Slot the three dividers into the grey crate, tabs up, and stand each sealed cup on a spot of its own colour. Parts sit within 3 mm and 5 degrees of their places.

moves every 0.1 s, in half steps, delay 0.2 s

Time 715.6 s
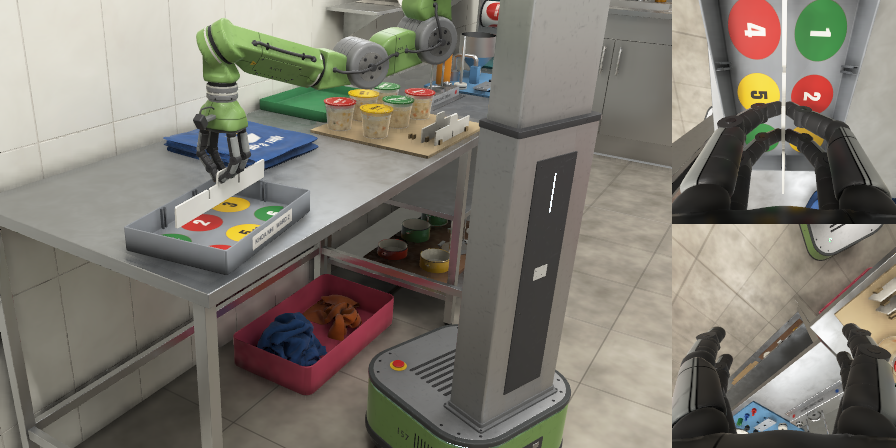C524 R656599792500600500402500478126t518426647i518574647m482574647r482426647e634564724 L449620585499600498408500540000t518506646i518493646m482493646r482506646e515572625

L500502500498500500500
L498504502498500498500
L496506504498502498500
L496506502
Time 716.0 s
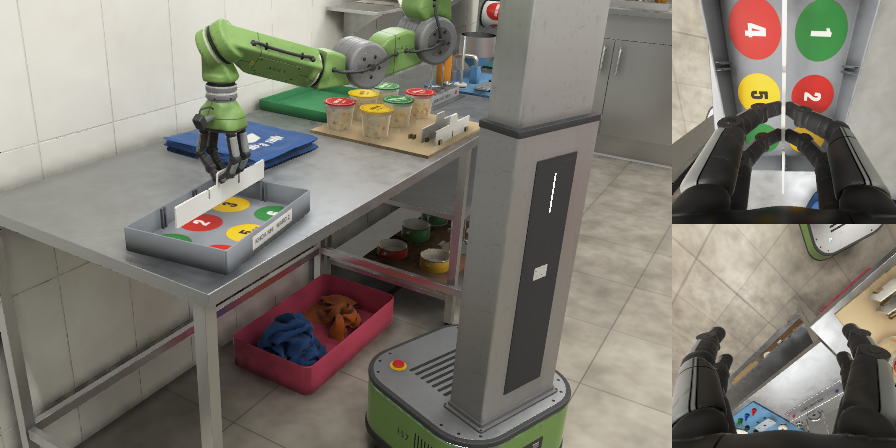C524 R656599792500600500402500478126t518426647i518574647m482574647r482426647e634564724 L449621585499600497408501540000t518506646i518493646m482493646r482506646e515572625

L498506500
L502506500
L502506500
L502506500e502496502
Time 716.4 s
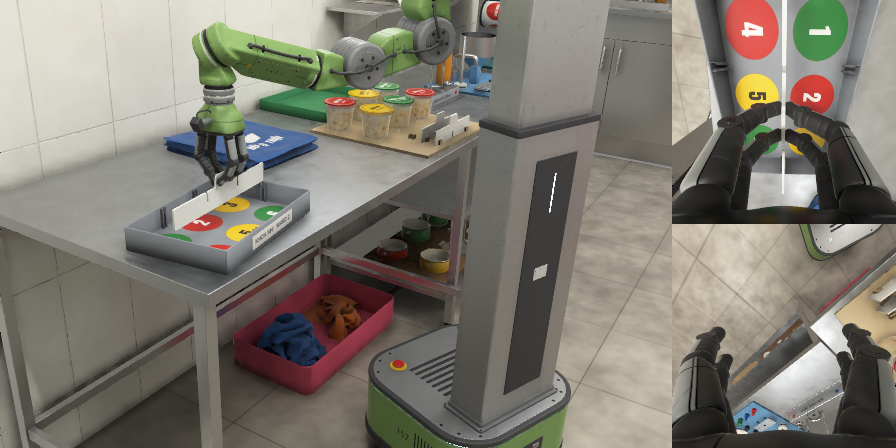C524 R656599792500600500402500478126t518426647i518574647m482574647r482426647e634564724 L448622586500600496409502541000t518506646i518493646m482493646r482506646e514572625

L502506500
L504508502
L504508502
L502506502
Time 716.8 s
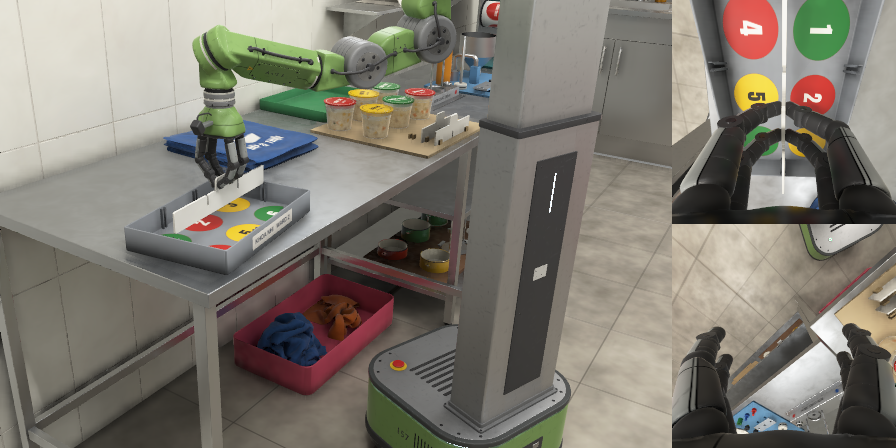C524 R656599792500600500402500478126t518426647i518574647m482574647r482426647e634564724 L448624586500600496409502541000t518506646i518493646m482493646r482506646e515572625

L502506500
L502508498
L500508498
L500508498502500498500t500471480i500542466m500542465
